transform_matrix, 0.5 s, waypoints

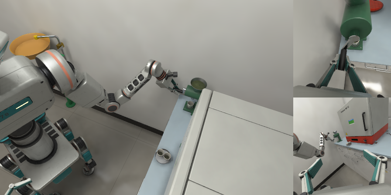R 466 -86 205, 21 96 -17, 96 -24 -15, 144. L 453 809 66, 46 46 -76, 32 -89 -34, 19. Camera 839 61 1024, -40 47 -79, 72 69 4
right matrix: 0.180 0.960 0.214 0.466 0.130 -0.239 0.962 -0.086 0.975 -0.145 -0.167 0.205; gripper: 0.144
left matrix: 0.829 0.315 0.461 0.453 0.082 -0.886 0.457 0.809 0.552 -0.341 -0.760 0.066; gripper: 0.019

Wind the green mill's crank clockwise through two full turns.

right matrix: 0.181 0.960 0.213 0.466 0.129 -0.238 0.963 -0.087 0.975 -0.147 -0.167 0.204
left matrix: 0.825 0.321 0.465 0.446 0.084 -0.884 0.460 0.831 0.558 -0.341 -0.757 0.176; gripper: 0.014
